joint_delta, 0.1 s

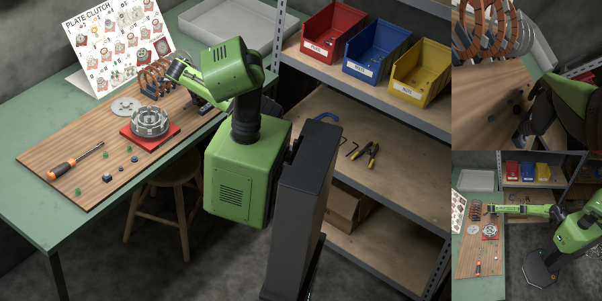R joints 21 46 67 -96 63, 411 -624 892, -29 -4 -96, 1 -100 3, 16, tips 17 25 107, 17 69 107, 6 44 74, -10 40 67. Torso joints 743. Base. Camera -255 1018 2317, 24 -69 -69, -93 -36 4

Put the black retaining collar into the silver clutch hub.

R477497511534467501t500500499i500500500m500500500r500500500 B500500500
